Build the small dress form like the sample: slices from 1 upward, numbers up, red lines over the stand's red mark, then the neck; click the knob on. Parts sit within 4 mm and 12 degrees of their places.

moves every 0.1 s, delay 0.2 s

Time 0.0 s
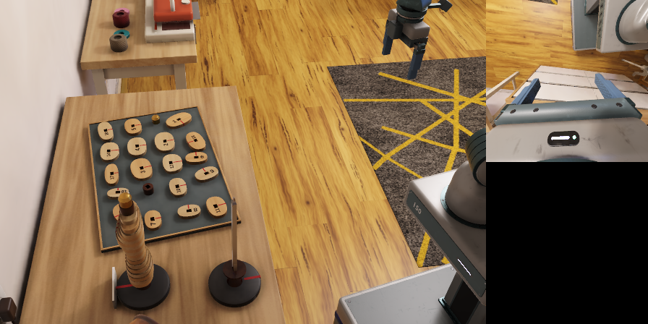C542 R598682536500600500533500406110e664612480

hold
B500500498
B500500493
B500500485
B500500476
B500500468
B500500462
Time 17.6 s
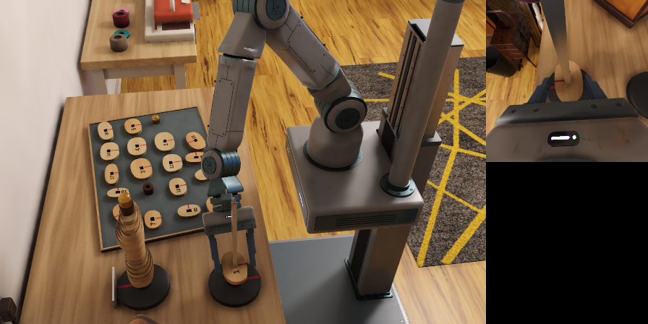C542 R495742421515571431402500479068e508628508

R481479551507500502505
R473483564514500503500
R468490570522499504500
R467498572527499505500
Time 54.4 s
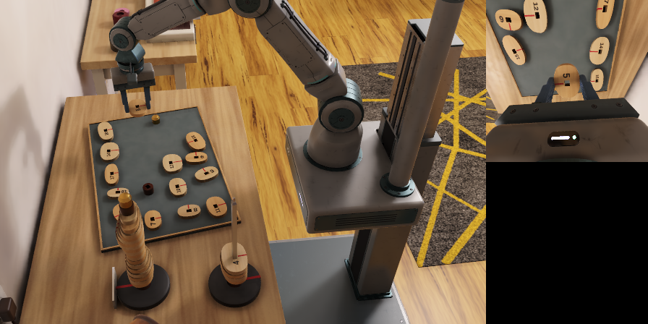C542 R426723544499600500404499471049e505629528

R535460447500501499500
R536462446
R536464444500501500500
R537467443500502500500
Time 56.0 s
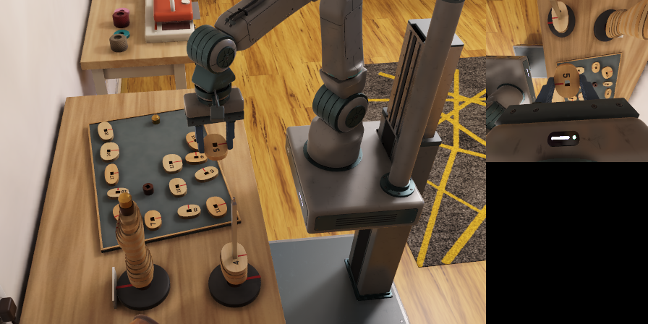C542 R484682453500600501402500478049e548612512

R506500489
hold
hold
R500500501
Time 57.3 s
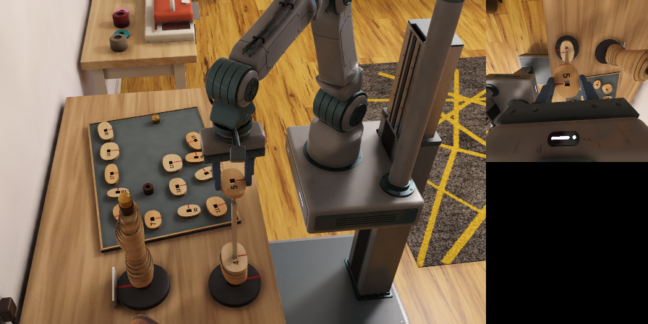C542 R494682427500600500402500479049e541615501

R500512498499500500500
R500514500498500500500
R500515500495500499500
R500519500487500497500
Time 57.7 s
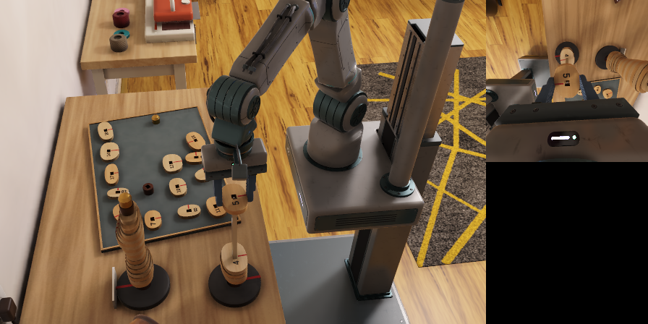C542 R495688421500600500402500479049e539617497

R501524500478500494500
R501529499470500493500
R501533499467500492500
R501537499468500493500
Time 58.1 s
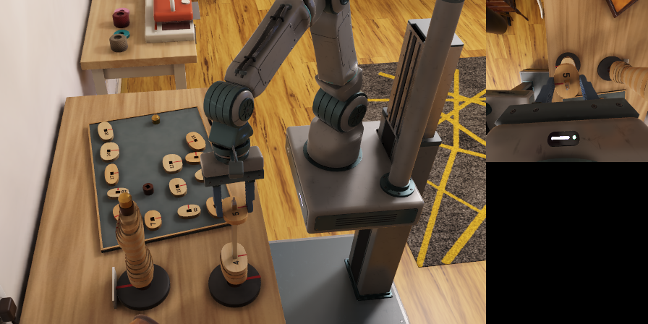C542 R495696421505597478402500478049e540615502

R500543500472500494500
R500548500476500494500
R500548501483500496500
R499545501
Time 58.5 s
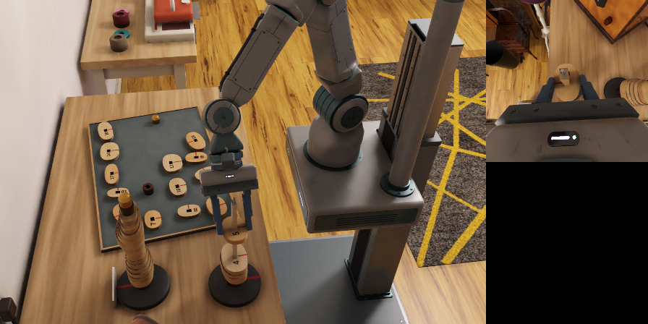C542 R495712420513578439402500478049e537614509

R500536501498500500500
R500524501500500500515
R500512501
hold
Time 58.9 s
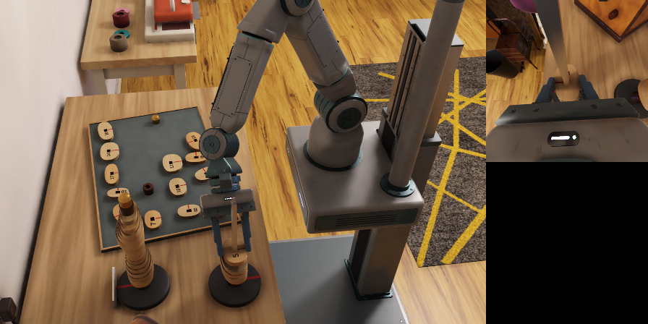C542 R495727420515571431402500479049e522620509

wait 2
R500500500
R500499502
R498493509
R496487521502499500500
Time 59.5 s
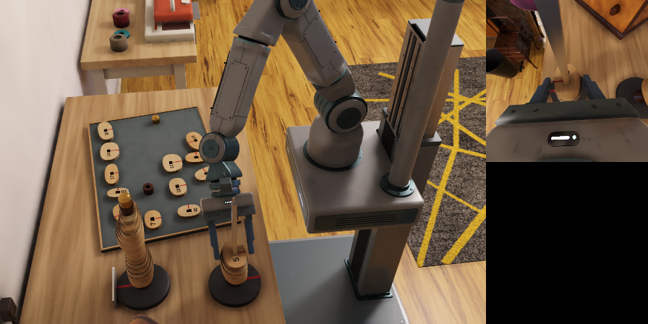C542 R495730420515571431402500479064e519622508

R491485540508496502500
R488489555515491504497
R487497562523480509500
R486505563529470513500
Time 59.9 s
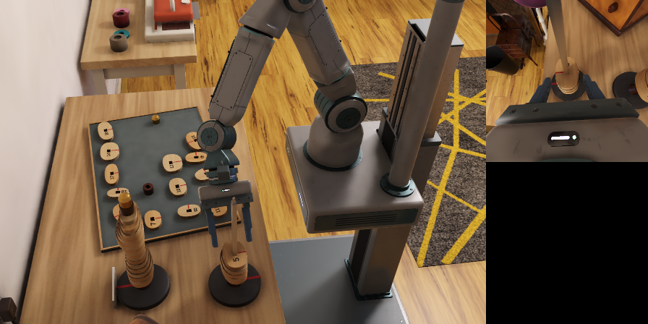C542 R493726429516574434403500477064e525618511

R485510561529464516500
R485512560525460518500
R485513560520457519500
R485514559515455518500
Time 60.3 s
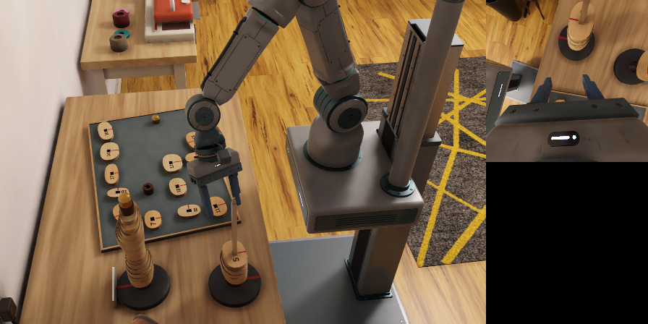C542 R488726451519592465414498449061e532616512

R485516558508453514500
R486517558504451510500
R486519559502451505500
R487519557501452502500
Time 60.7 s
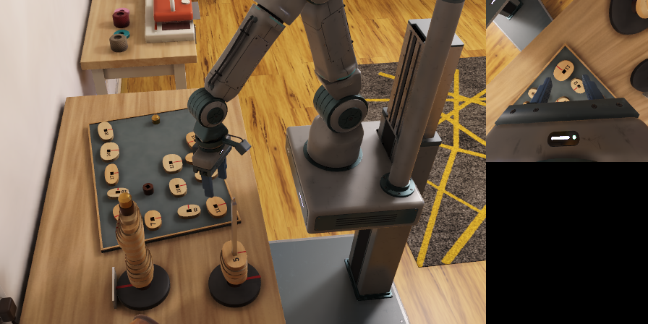C542 R482732478504600498467499406061e535614514

R488519551500457500500
R490518543500464500500
R494516530501476500500
R496513517501487501500
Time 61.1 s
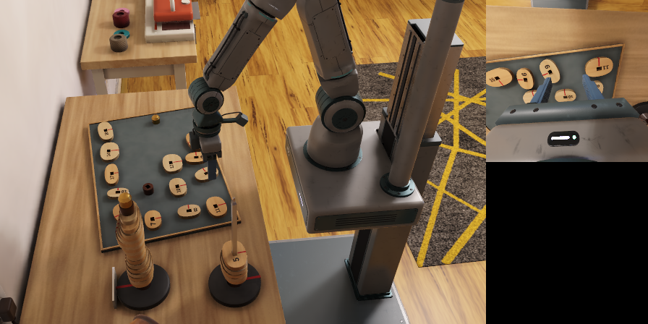C542 R476740501500600499532499405061e531615521

R498507507
R500502502500499500500
hold
hold
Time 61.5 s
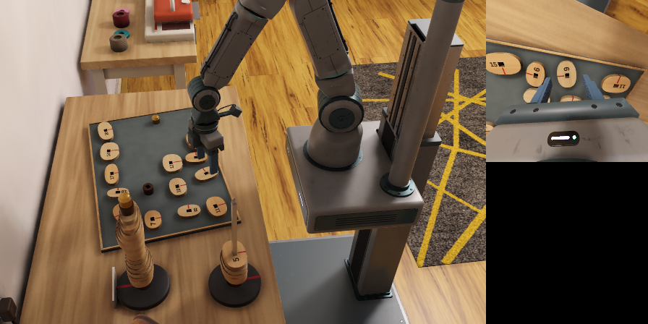C542 R474745510500600500553500415061e527617524

R500507499
R499514499
R499519499
R500518500
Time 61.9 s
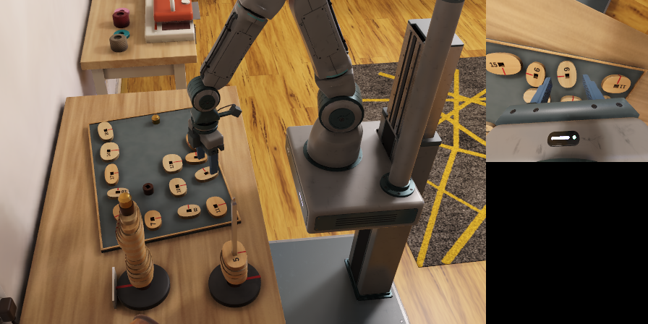C542 R475746510500600500553500415061e526617524

R501514500
R500509500
R500505500
hold
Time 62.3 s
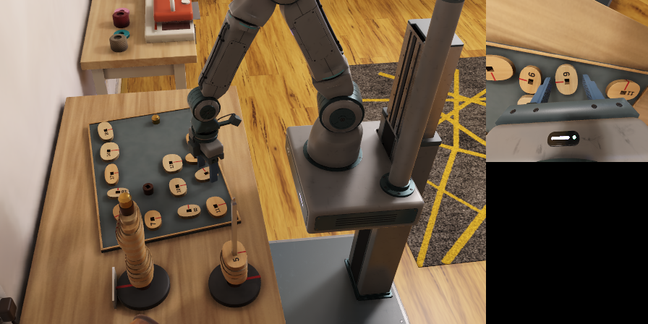C542 R474753509500600500553500415061e519620523

hold
R500499500500500500479
hold
hold
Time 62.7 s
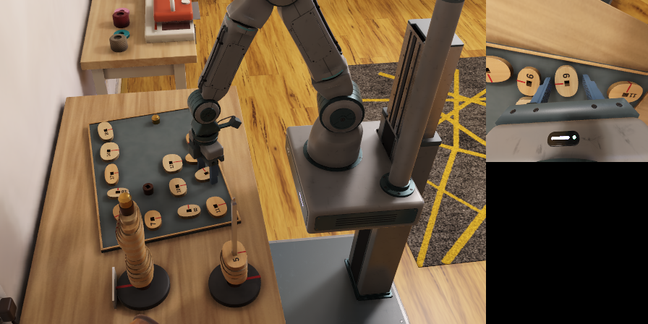C542 R474755509500600500553500415061e518621523

hold
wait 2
R500488500
R500473499500502500500
R502452493500507500500
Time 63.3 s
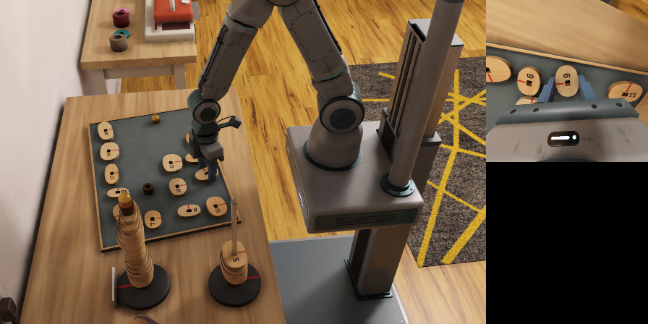C542 R474754509500600500553500415044e518620523

R505439484500514500500
R507431474500522500500
R509431466500529500500
R510434461500533499500
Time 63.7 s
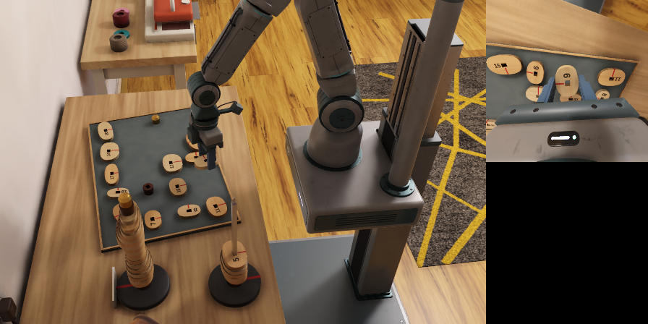C542 R475741508500600500547500412044e534614523

R511437457500536499500
R512441454500538499500
R513443451500540500500
R514448449500543500500
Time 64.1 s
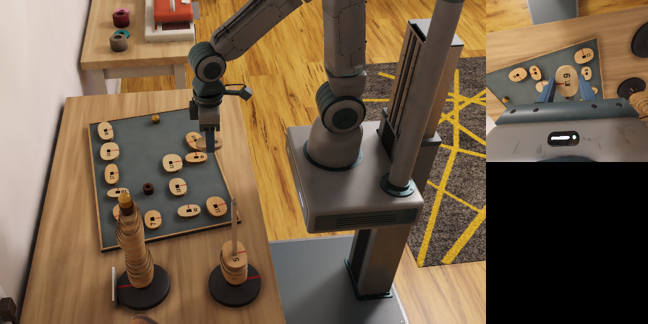C542 R478713494500600500508500400044e552610521

R514454446499545500500
R515464442499547500500
R516474439499548500500
R515486441499545500500
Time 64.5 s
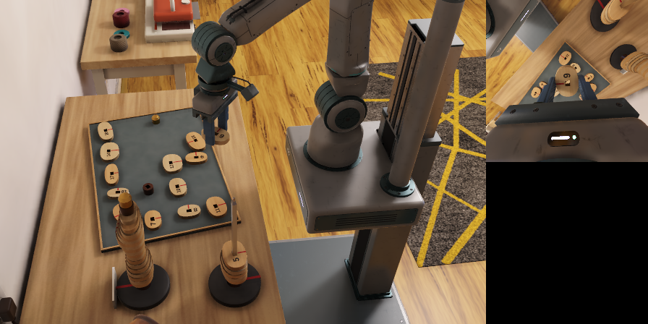C542 R485688471499600500445500416044e556610519

R514495447499539500500
R510500460499527500500
R507501473499515500500
R504500487499507500500
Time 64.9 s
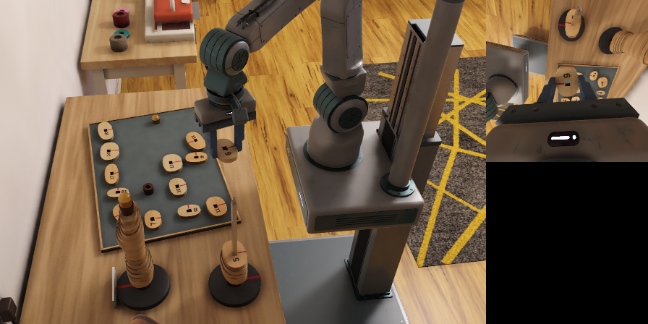C542 R490681450500600500409500458044e548611514

hold
hold
hold
hold
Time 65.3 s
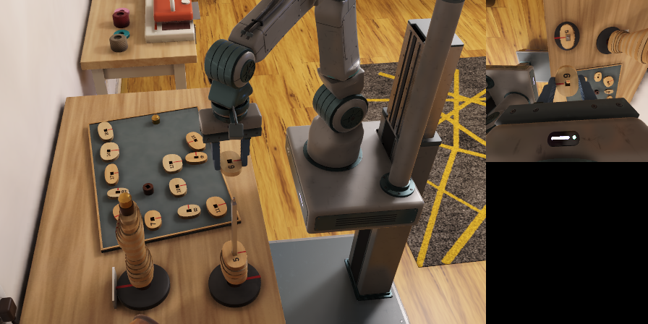C542 R493681440500600500403500478044e545612511

hold
hold
R499500500
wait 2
R500500501
hold
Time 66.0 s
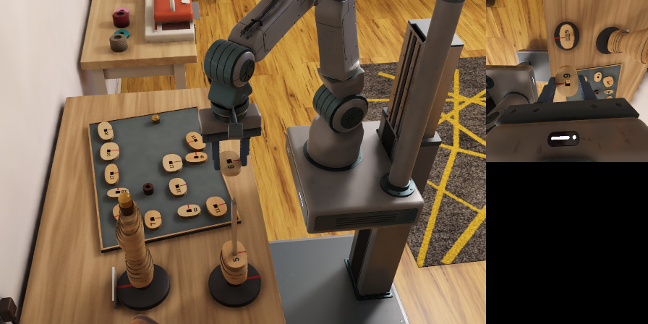C542 R492681440500600500403500478044e544612511

R501500495
R502500484
R504501470
R506501457
R506503457
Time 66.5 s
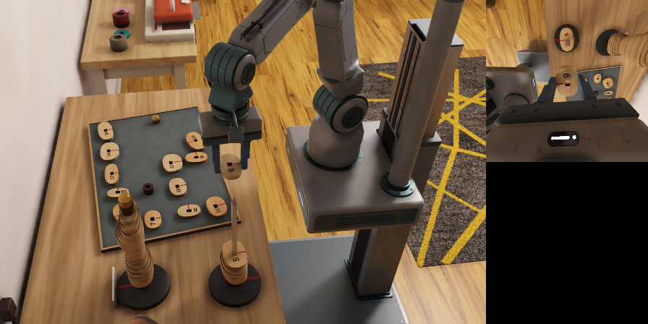C542 R493681436500600500403500478044e543613510

R504507468
R502511484
R501513495
R500513500499500499500
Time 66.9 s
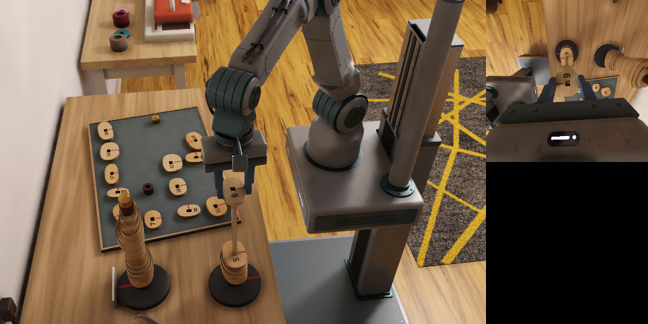C542 R495684421500600500403500478044e534617501

R500513501498500499500
R499516500493500498500
R500520500485500497500
R501526500476499494500
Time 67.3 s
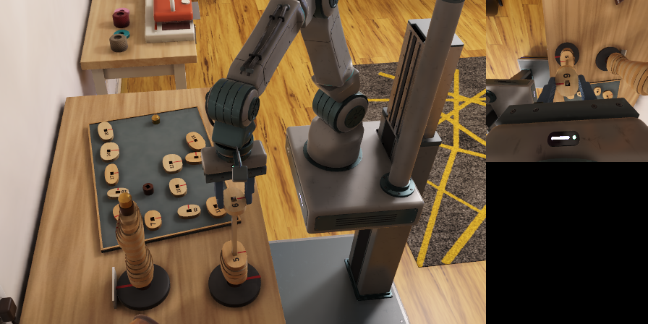C542 R495689421501600498403500478044e533618500

R501532499467499492500
R500538499463500491500e495497530
R500544500465501491500
R499550500469500492500
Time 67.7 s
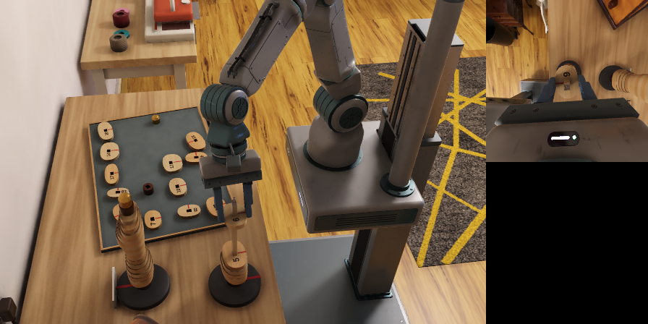C542 R495701420509592462403500477044e536615509

R498549501480500495500
R498541501490500498500
R499530501
R499520500500500501515
